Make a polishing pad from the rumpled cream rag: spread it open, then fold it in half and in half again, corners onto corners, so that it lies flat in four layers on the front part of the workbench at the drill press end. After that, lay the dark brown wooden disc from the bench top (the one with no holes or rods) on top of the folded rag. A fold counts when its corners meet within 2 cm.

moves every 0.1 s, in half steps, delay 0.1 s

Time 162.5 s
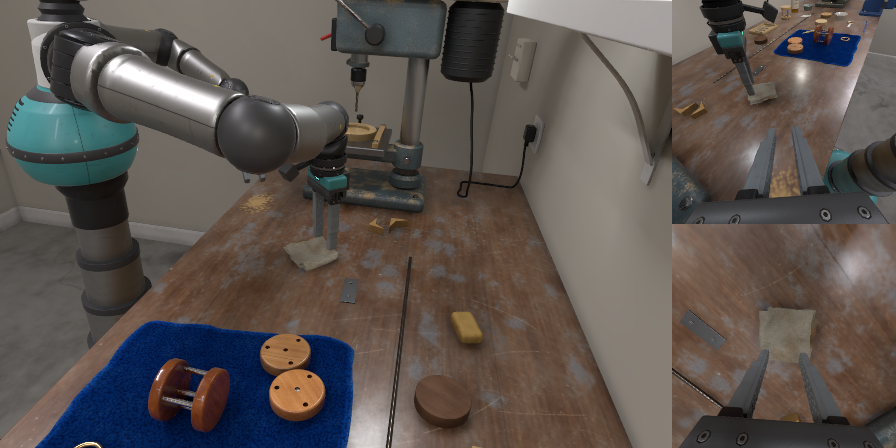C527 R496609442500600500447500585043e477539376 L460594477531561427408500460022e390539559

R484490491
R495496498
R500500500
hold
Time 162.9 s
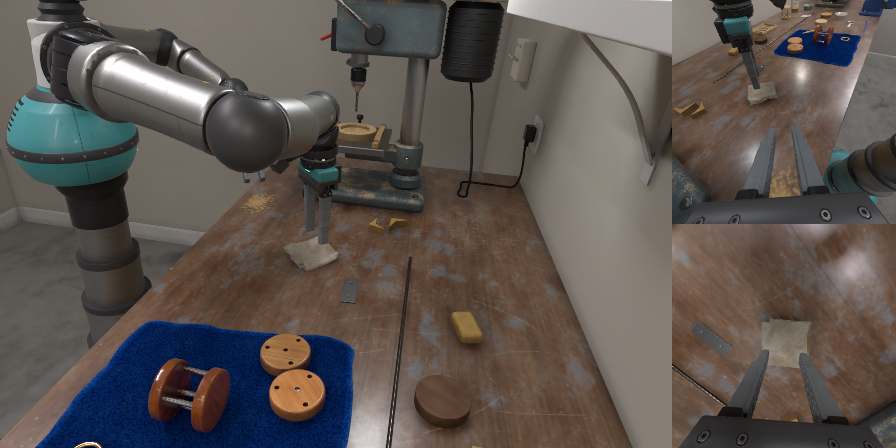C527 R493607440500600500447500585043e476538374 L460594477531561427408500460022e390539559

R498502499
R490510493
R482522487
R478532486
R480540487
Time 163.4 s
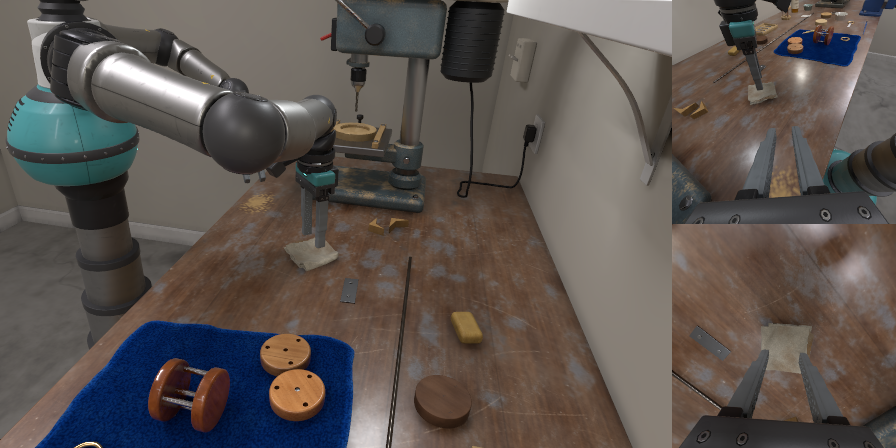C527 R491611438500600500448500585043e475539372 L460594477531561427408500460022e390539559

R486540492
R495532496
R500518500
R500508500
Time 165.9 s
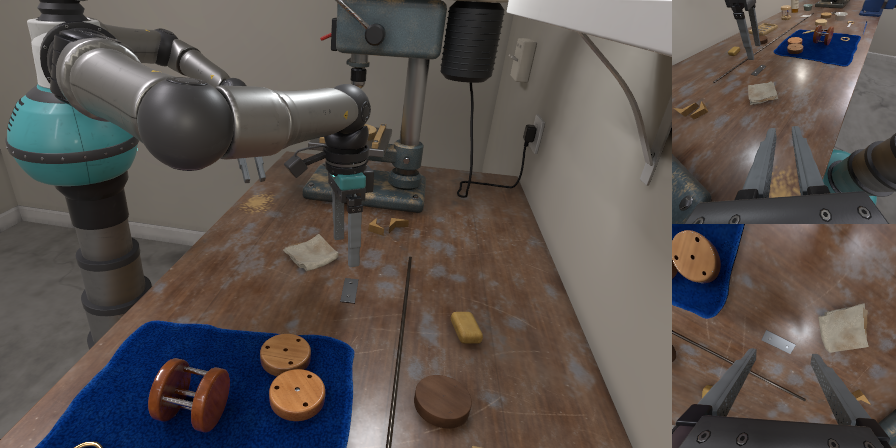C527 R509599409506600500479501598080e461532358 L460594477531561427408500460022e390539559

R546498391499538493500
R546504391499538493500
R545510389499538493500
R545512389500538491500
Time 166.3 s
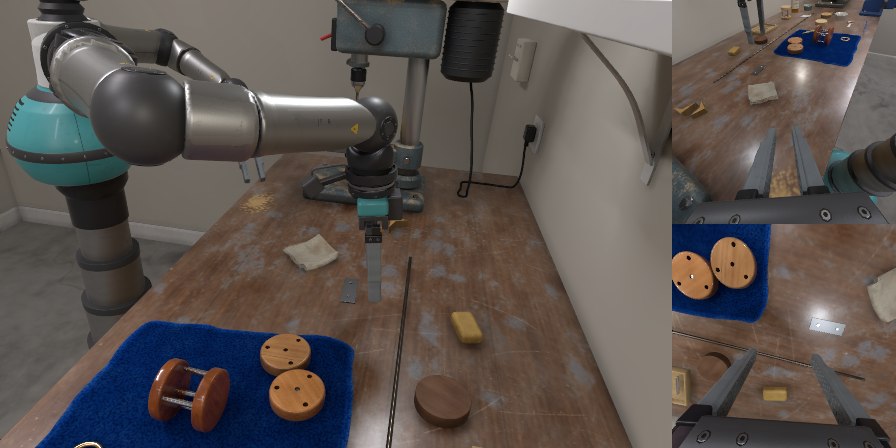C527 R519600386510600498507502600080e455530353 L460594477531561427408500460022e390539559

R546512391500538491500
R544512395499538493500
R542512400499534493500
R537510411499530493500
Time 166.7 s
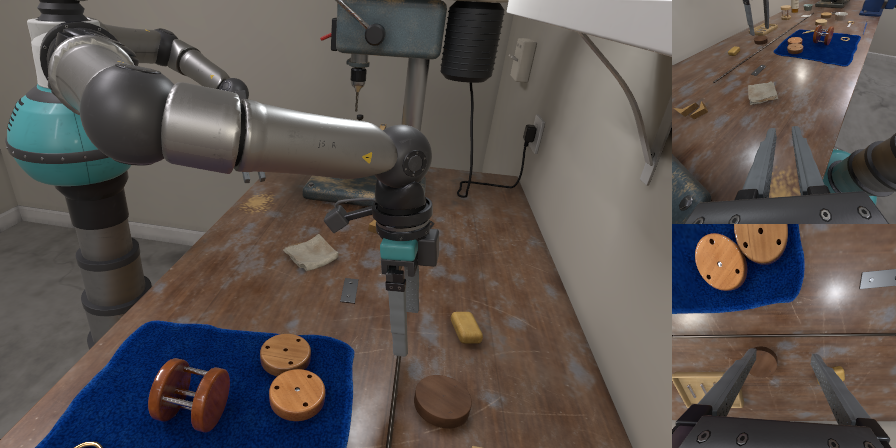C527 R529603363514599495534500594080e455530353 L460594477531561427408500460022e390539559

R527506433498524495500
R518504460499516497500
R509504480
hold
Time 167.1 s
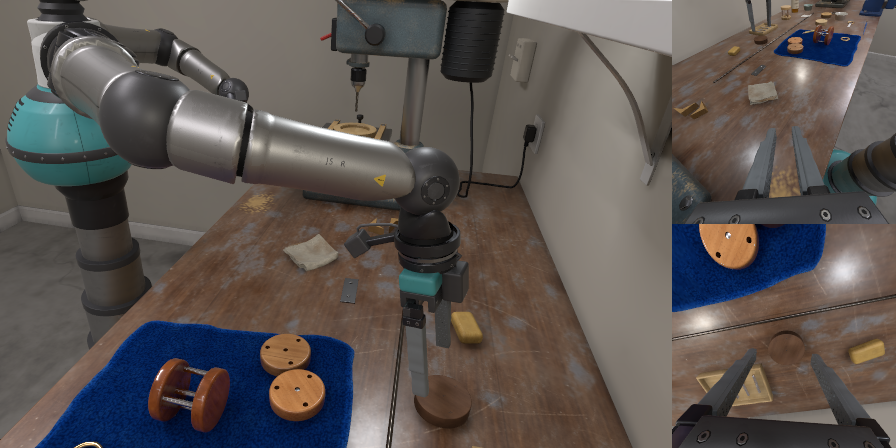C527 R534604353515599493546500589080e458531355 L460594477531561427408500460022e390539559

R500500500
hold
hold
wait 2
R500498500
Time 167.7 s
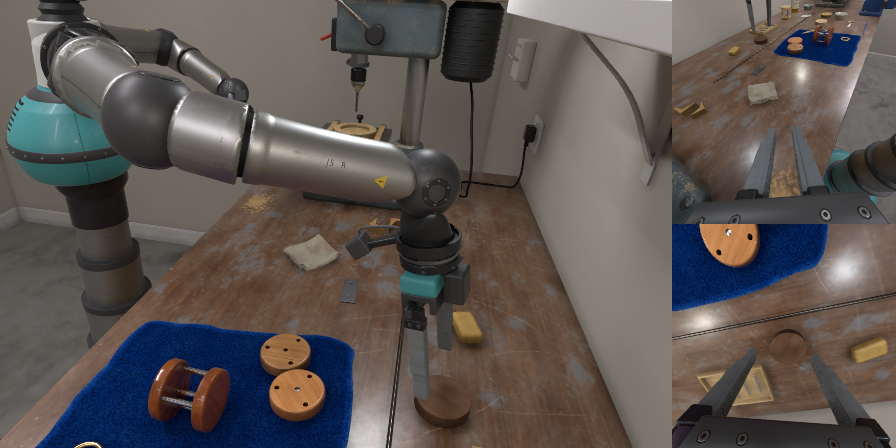C527 R534604353515599492546500589080e458531355 L460594477531561427408500460022e390539559

hold
hold
hold
R506510501
R513522499
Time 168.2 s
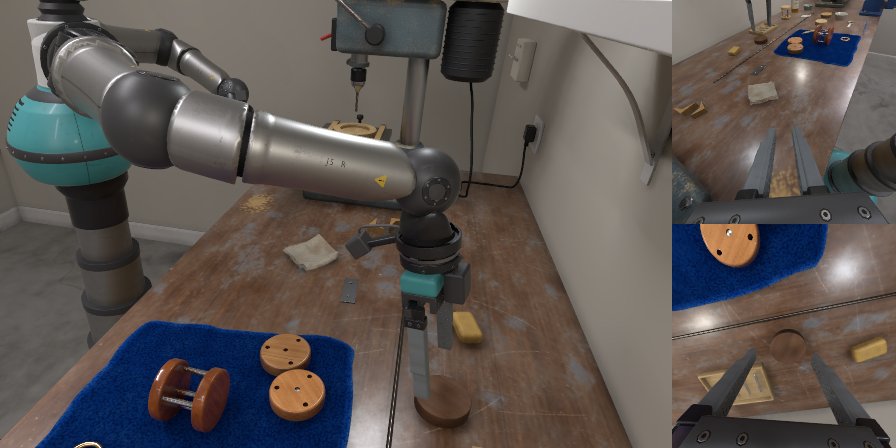C527 R534605353515599492546500589080e458531356 L460594477531561427408500460022e390539559

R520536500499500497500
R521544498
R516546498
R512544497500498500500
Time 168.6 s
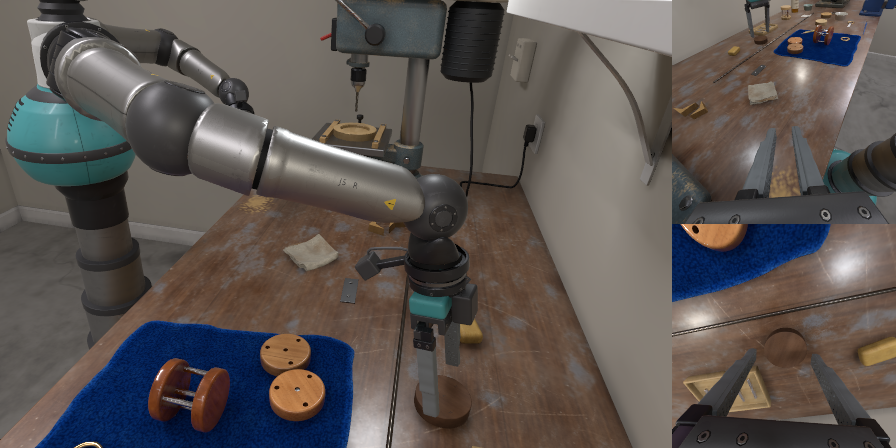C527 R538612353516598492546500589080e462534358 L460594477531561427408500460022e390539559

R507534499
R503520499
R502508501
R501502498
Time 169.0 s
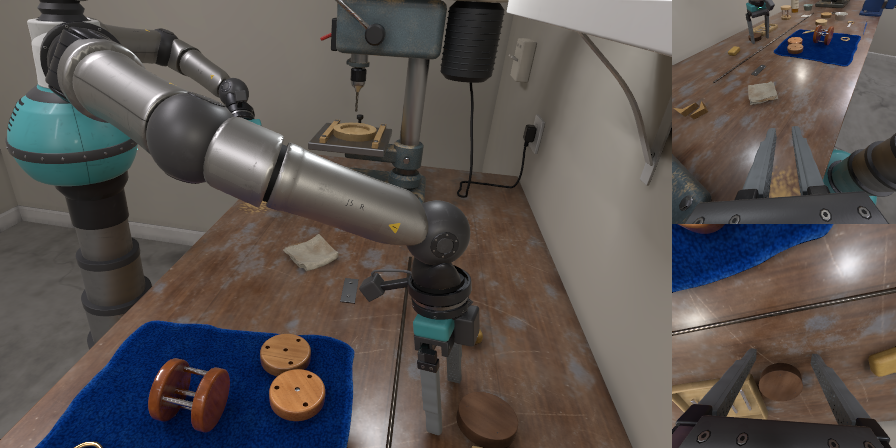C527 R539618353516598492545500589080e465537361 L460594477531561427408500460022e390539559

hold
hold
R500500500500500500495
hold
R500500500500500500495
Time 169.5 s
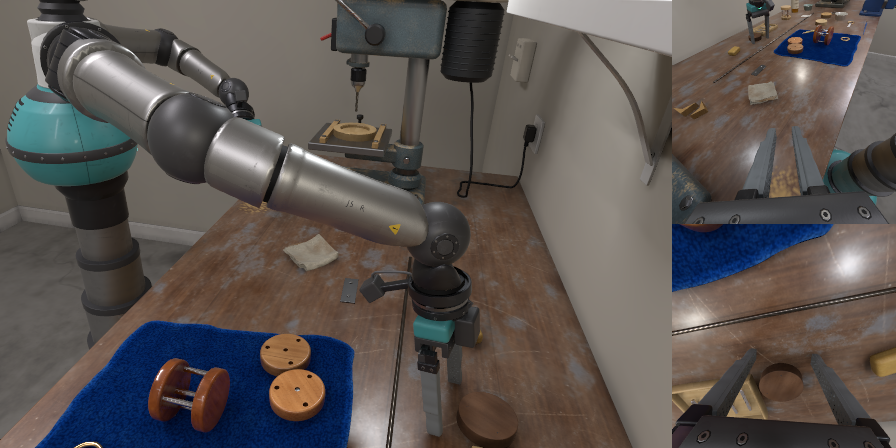C527 R539618353516598492545500589075e465537361 L460594477531561427408500460022e390539559

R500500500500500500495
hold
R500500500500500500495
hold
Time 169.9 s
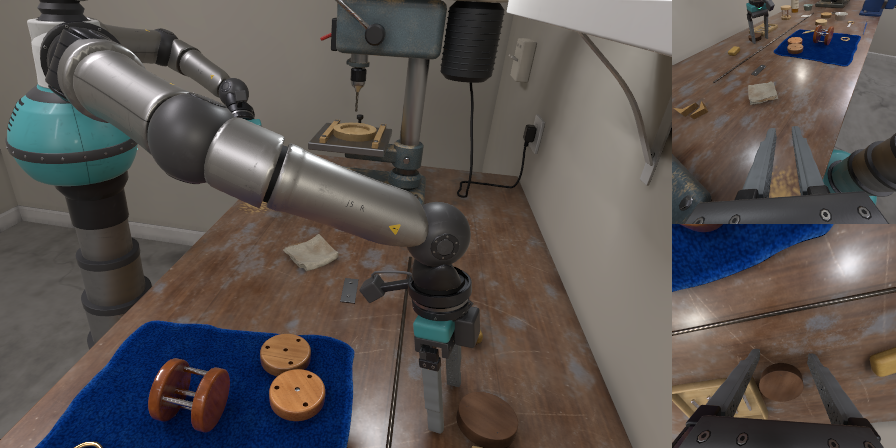C527 R539618353516598492545499589065e465537361 L460594477531561427408500460022e390539559

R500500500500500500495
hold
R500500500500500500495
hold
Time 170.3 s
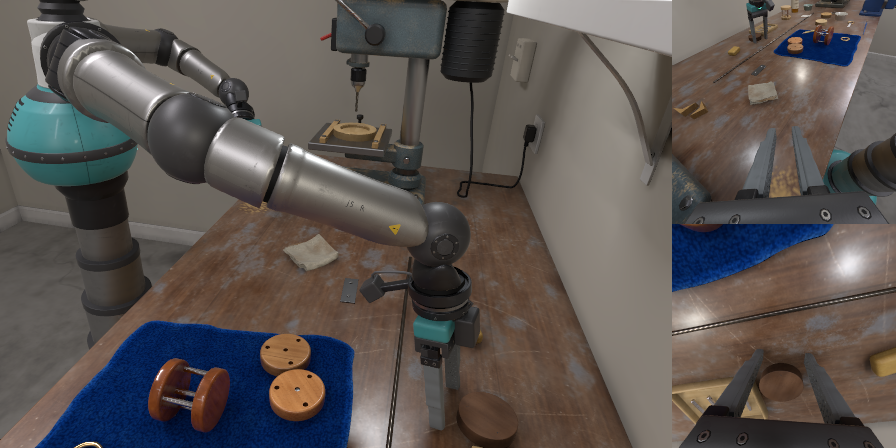C527 R539618353516598492545499589055e465537361 L460594477531561427408500460022e390539559

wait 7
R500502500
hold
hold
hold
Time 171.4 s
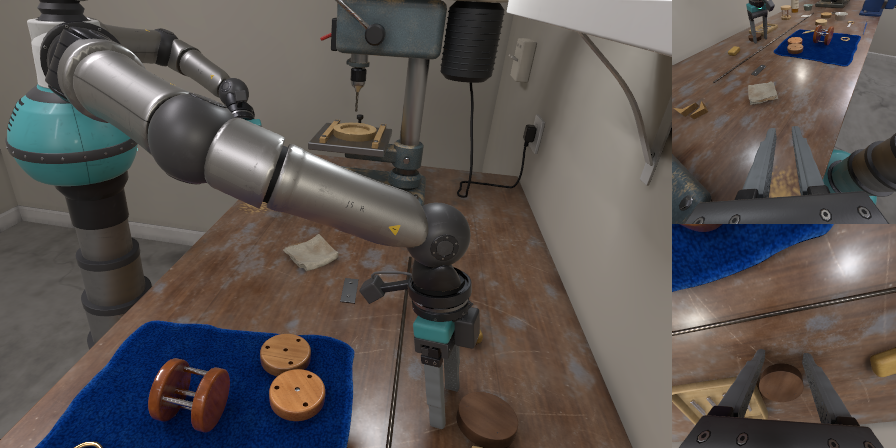C527 R539619353516598492545499589055e465537361 L460594477531561427408500460022e390539559

R500492500497508497525
R500484500495516496500
R505474498492528492500
R511470496490540489500
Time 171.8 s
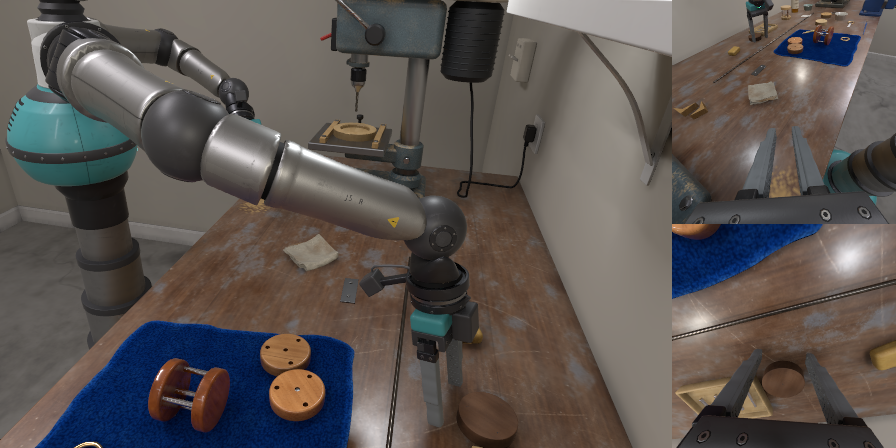C527 R539616353518597487555501583072e464536360 L460594477531561427408500460022e390539559

R522474490488546488500
R531482485486550487500
R538492484486550487500
R536496483488544488500
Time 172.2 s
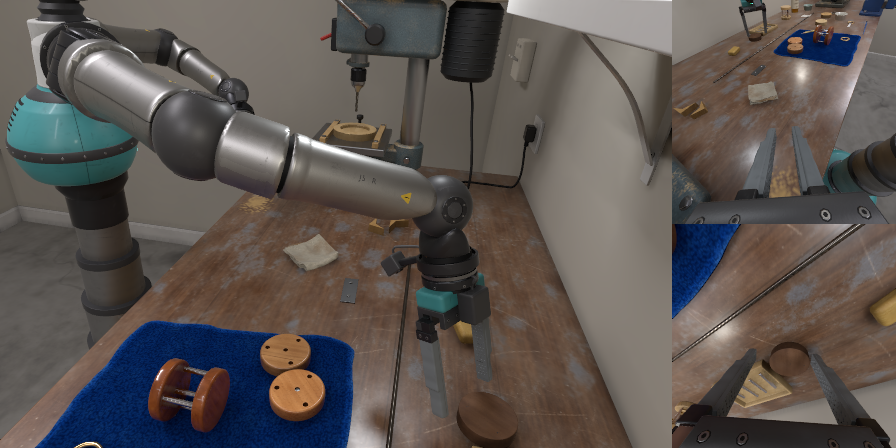C527 R546611350520593470581502559080e468538364 L460594477531561427408500460022e390539559

R528498486491534491500
R520498489492522494500
R511498496495512496500
R503500499
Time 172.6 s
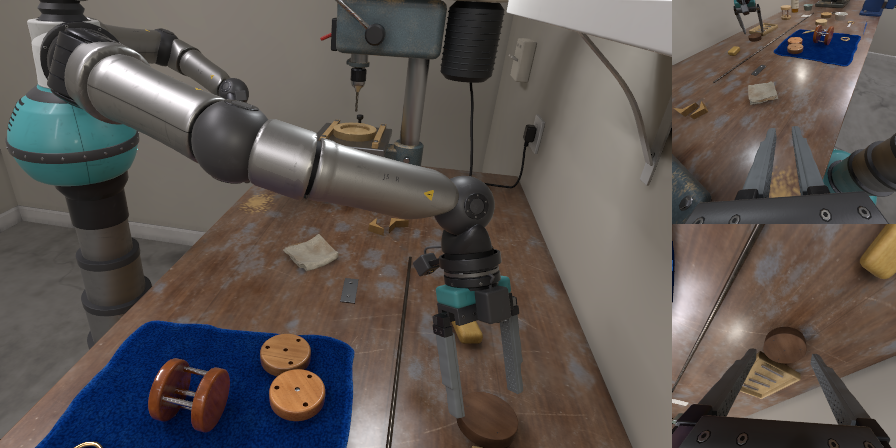C527 R550611348518591462591500542080e473540371 L460594477531561427408500460022e390539559

hold
hold
R502508496
R501514492499498502500
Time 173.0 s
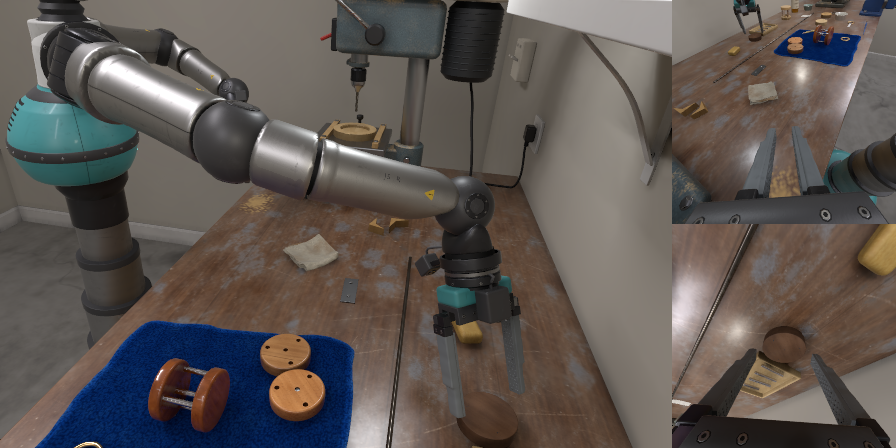C527 R550611348518590461591500542080e473540371 L460594477531561427408500460022e390539559

R501524492
R501530492
R502528495
R501520498
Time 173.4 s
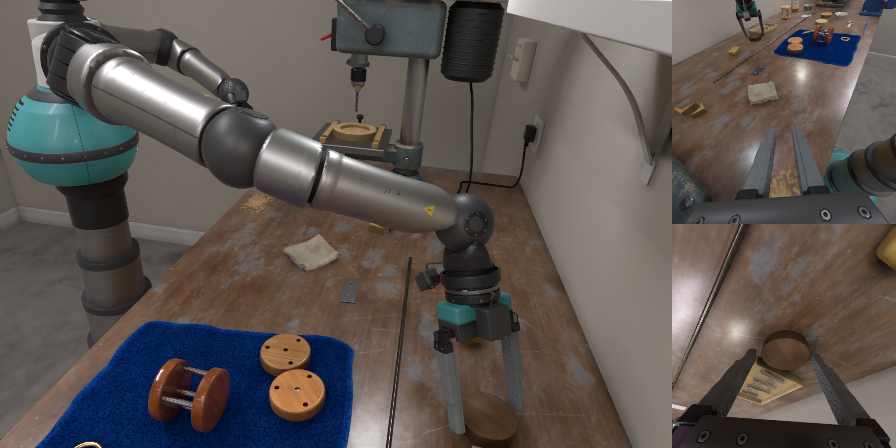C527 R551617346518591461590501543080e475544374 L460594477531561427408500460022e390539559

R500510500
hold
hold
R501500503500500500495
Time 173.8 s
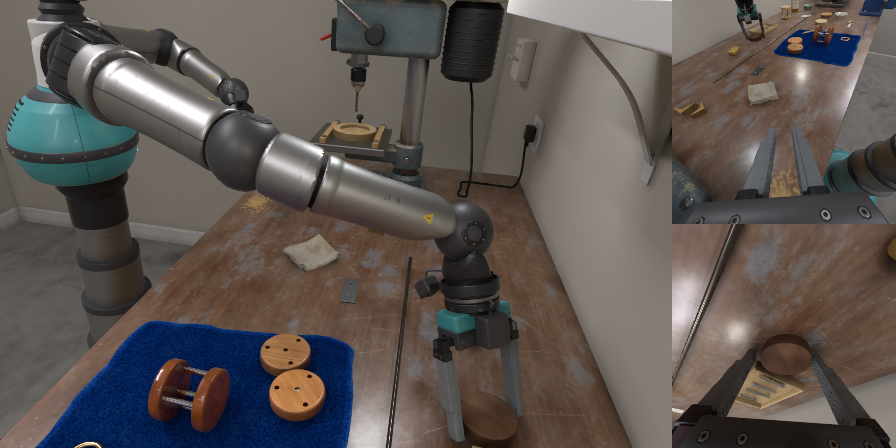C527 R551618346518591461590501543080e475544375 L460594477531561427408500460022e390539559

hold
R500500500500500500495
hold
R500500500500500500495
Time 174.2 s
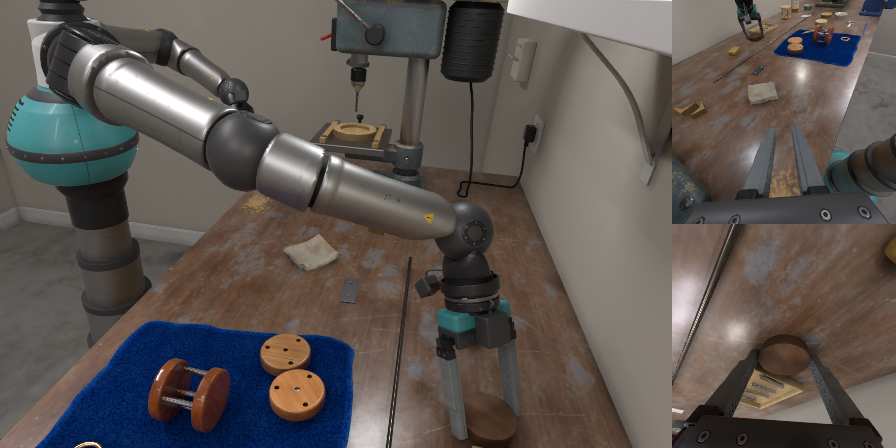C527 R551618346518591461590501543071e475544375 L460594477531561427408500460022e390539559

R500500500
R500500500500500500495
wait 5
R498490505
R493478510
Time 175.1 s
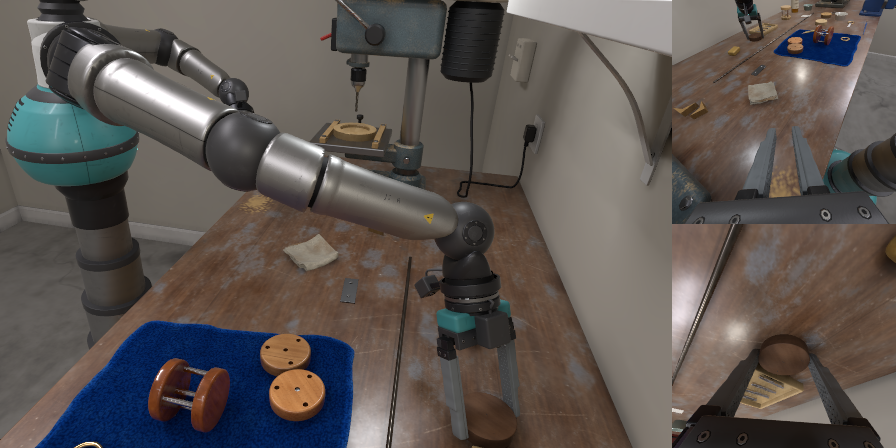C527 R551618346518591461590501543069e475544374 L460594477531561427408500460022e390539559

R487462518503498499500
R482452531
R469454550502494501500
R458464569500488500500
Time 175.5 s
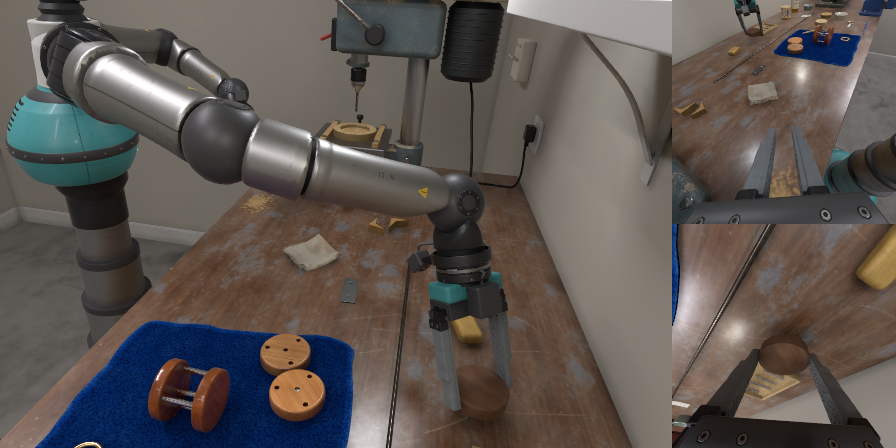C527 R548610351519591463590499544069e471540368 L460594477531561427408500460022e390539559

R448478587500480500500
R443490599501476503500
R438498604501476503500
R437500608501476503500
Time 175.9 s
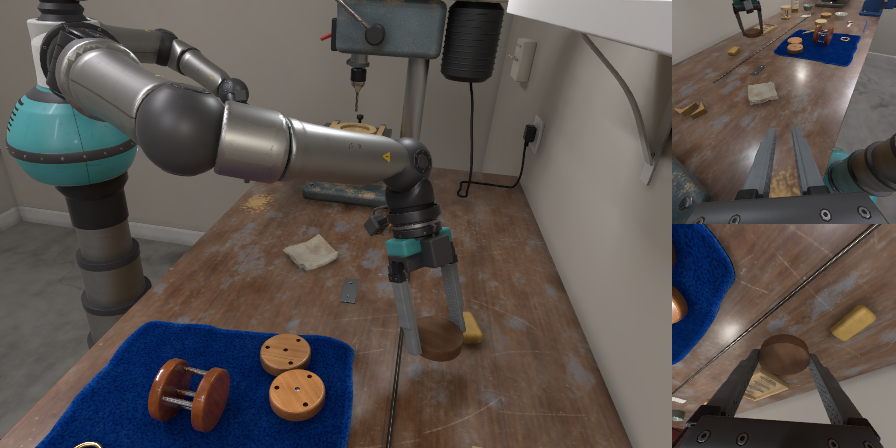C527 R534605372525591466581500559069e463534359 L460594477531561427408500461022e390539559

R435500607502474501500
R438500606500474500500
R437502608499474502500
R437500608501474503500
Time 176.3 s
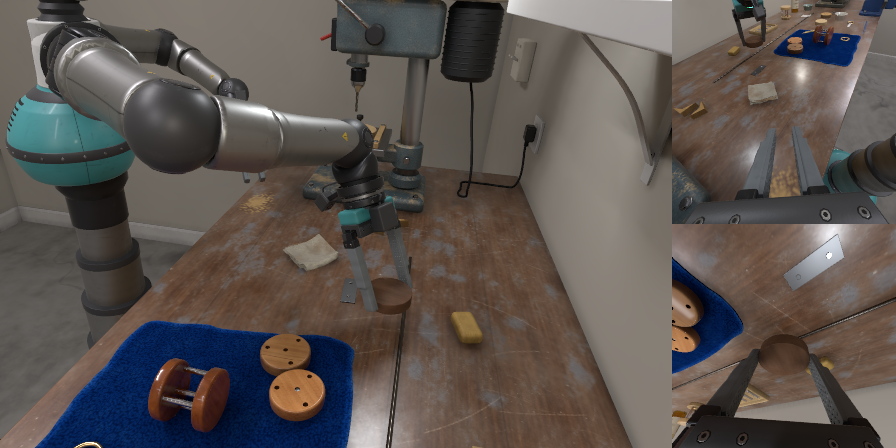C527 R520605395531590471568500573069e462534359 L460594477531561427408500460022e390539559

R435500607501474503500
R436500605499474502500e536514531
R438500606499474502500
R440498605502476501500
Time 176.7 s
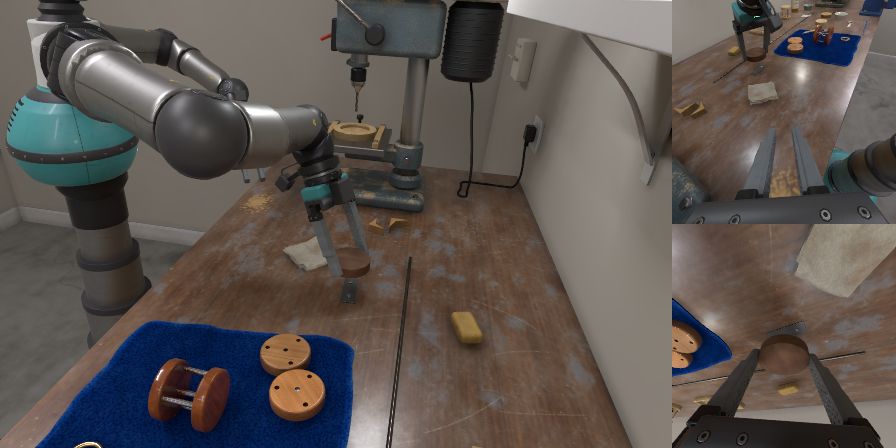C527 R507604417536590478553500585069e469537365 L460594477531561427408500460022e390539559

R440508596501478503500
R447514586500480500500
R458520569500484500500
R468526552500490500500
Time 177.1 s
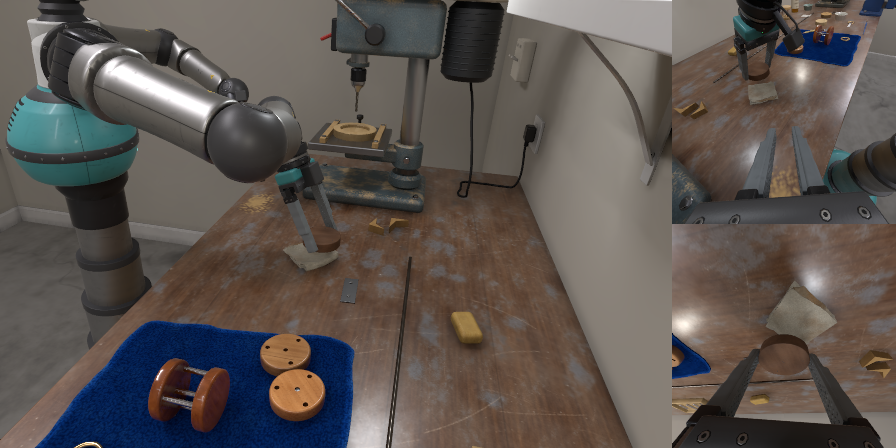C527 R495606435539591483540500592069e478543378 L460594477531561427408500460022e390539559

R479522532500494500500
R487516518500496500500
R493508510
hold
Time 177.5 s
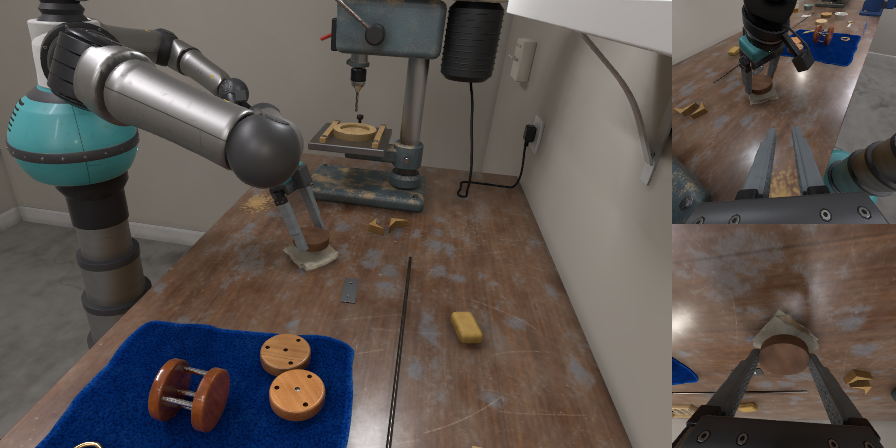C527 R492610440540591485537500593069e480547383 L460594477531561427408500460022e390539559

hold
hold
R503502499
R505506498
R505510498
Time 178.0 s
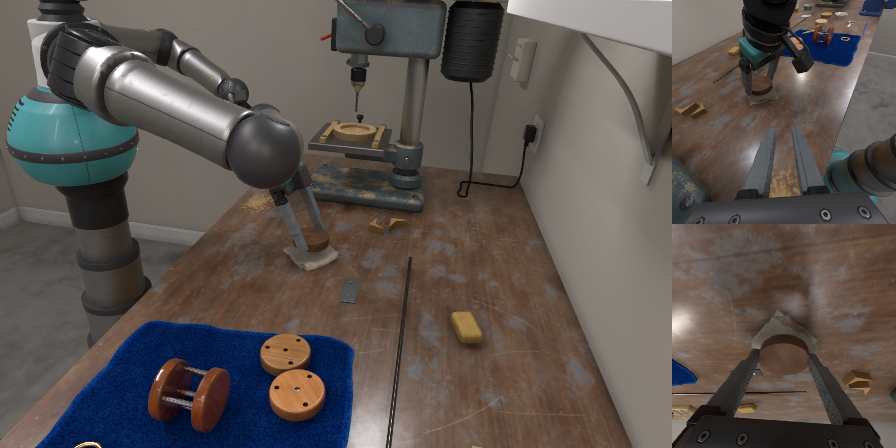C527 R493611440540591485537500593069e479547383 L460594477531561427408500460022e390539559

R503510497
R503510497
R503512497
R503512499
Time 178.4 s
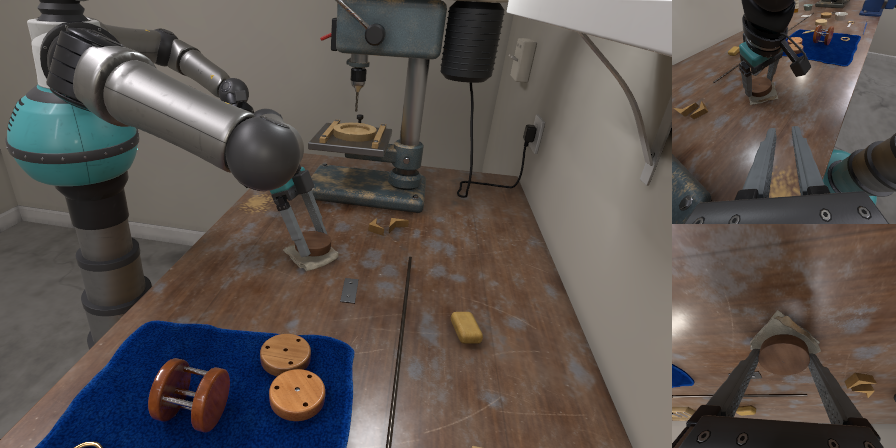C527 R493613440539591485537500593069e479547382 L460594477531561427408500460022e390539559

R502512501
R500510500
R500510500
R500512500
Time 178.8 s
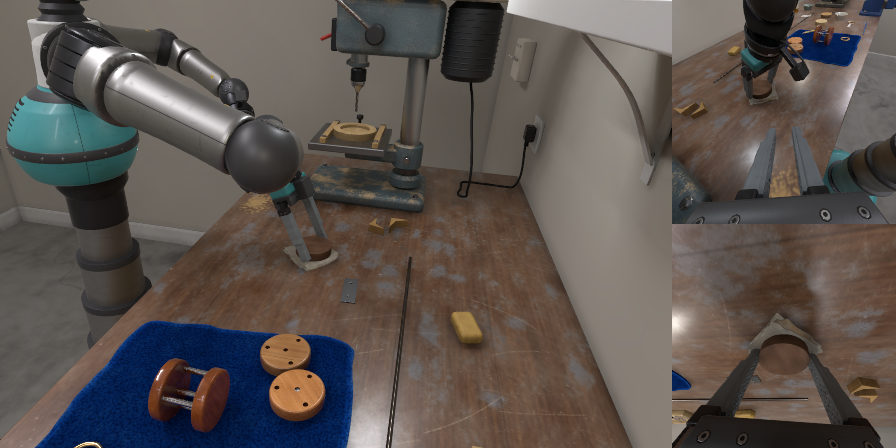C527 R494615440539591485537500593069e479549382 L460594477531561427408500460022e390539559

R500512500
R500512500
R500500500
hold
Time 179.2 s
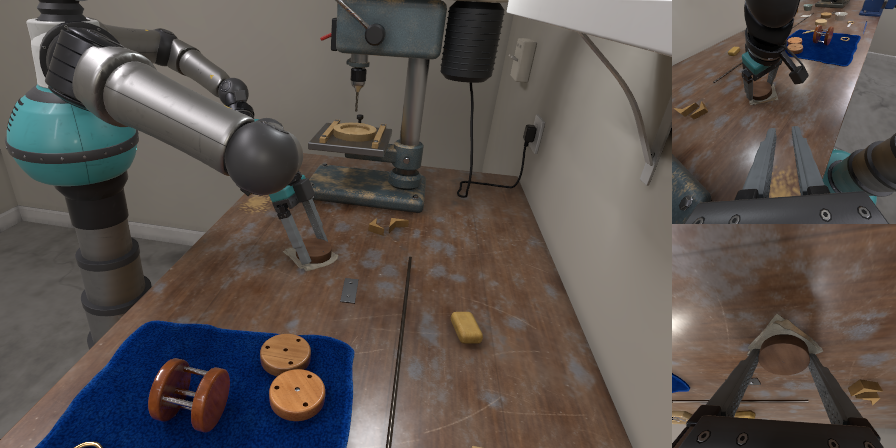C527 R493616440540590484537500593069e479549383 L460594477531561427408500460022e390539559

hold
hold
hold
hold
R500500500500500500511
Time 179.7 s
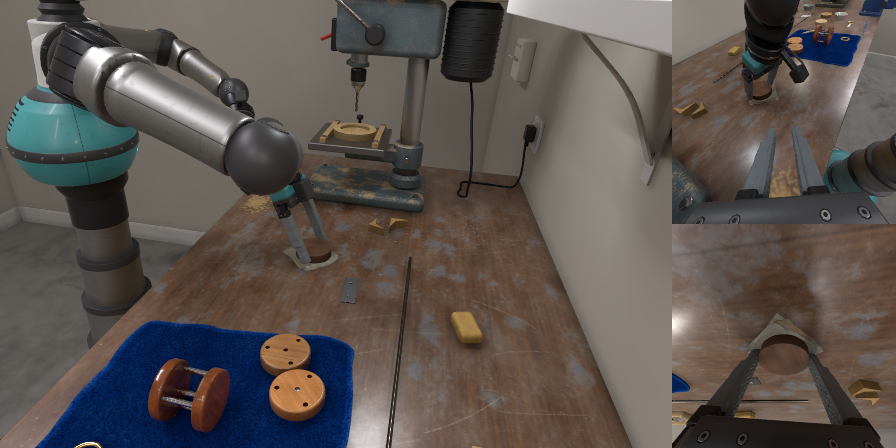C527 R494616440539591485537500593069e479549383 L460594477531561427408500460022e390539559

hold
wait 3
R500502500
R500498500
R500492500
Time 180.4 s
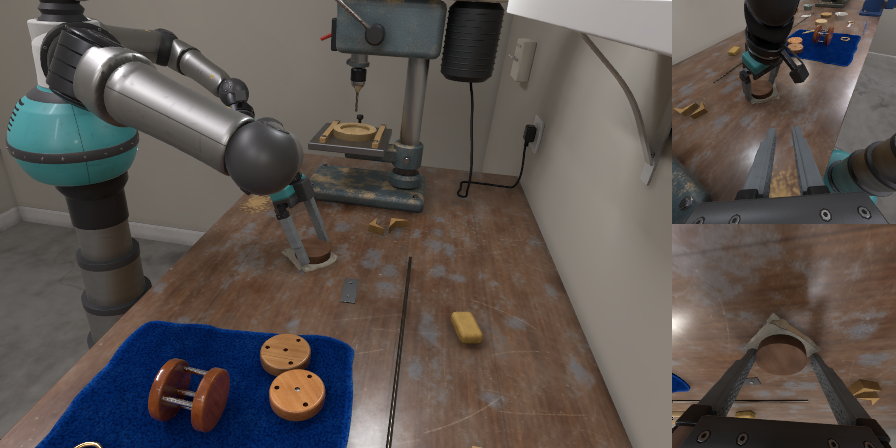C527 R494616440539591485537500593080e479549383 L460594477531561427408500460022e390539559

R497478501
R495460502500500504500
R487444505500500509500
R475430511497500516500
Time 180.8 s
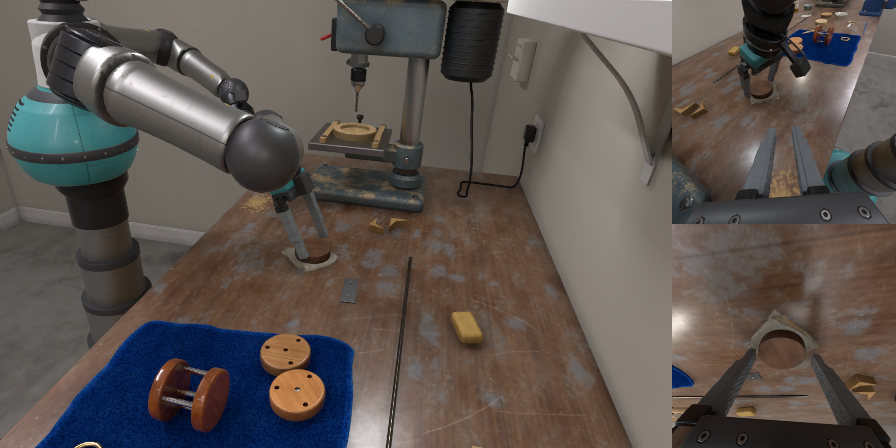C527 R493610440538591485537500593080e479546382 L460594477531561427408500460022e390539559

R464424517497500523500
R458422521497502527500
R460434517496502524500e518464528
R470454513496500518500e514460522
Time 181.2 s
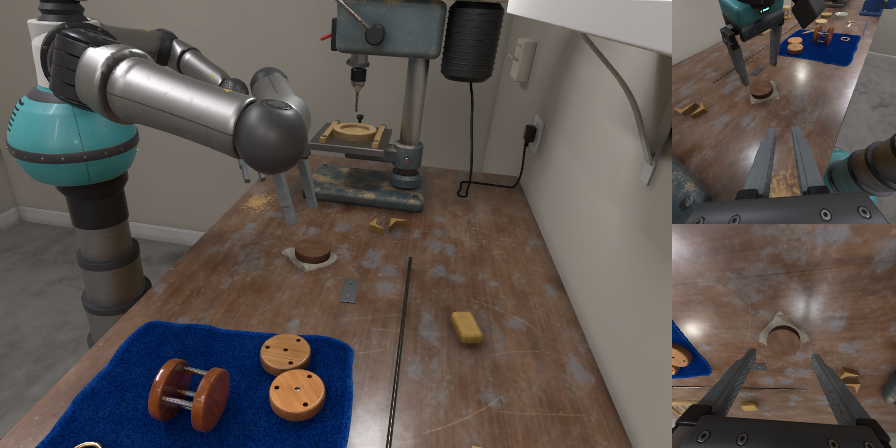C527 R486596443525595483536508593080e482542386 L460594477531561427408500460022e390539559

R482472507497500512500e509470510
R492488503
R497498501
hold
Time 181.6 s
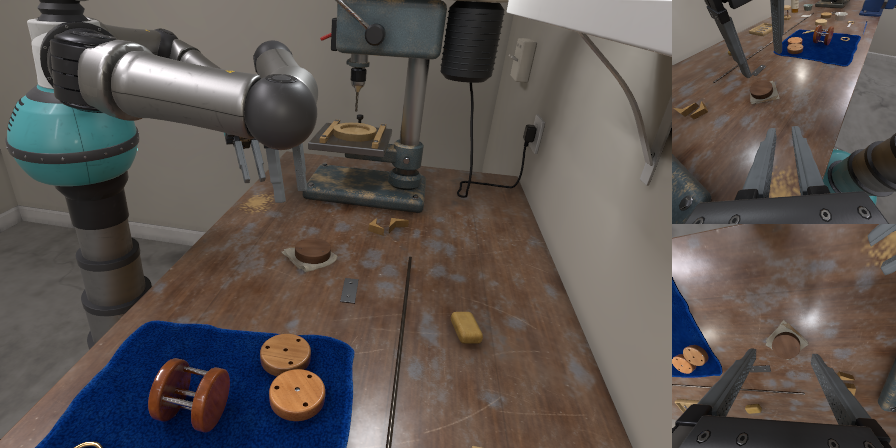C527 R482589444516597480536513593080e484536389 L460594477531561427408500460022e390539559

hold
hold
hold
hold
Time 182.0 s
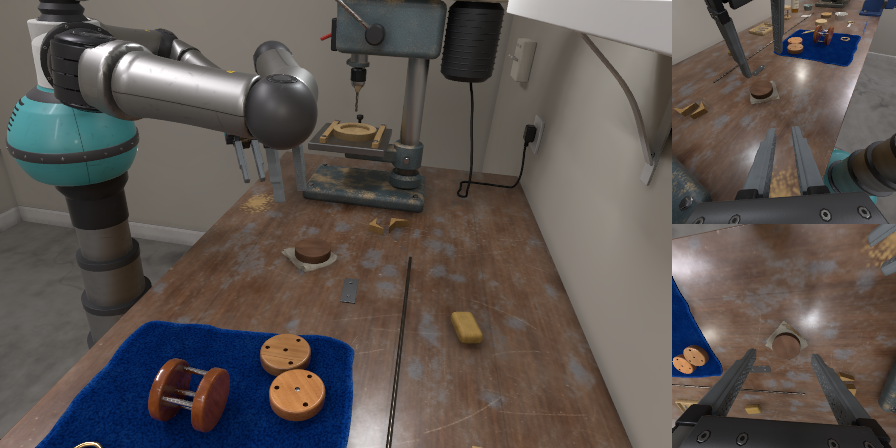C527 R482589444516597480536513593080e484536389 L460594477531561427408500460022e390539559

hold
hold
hold
hold
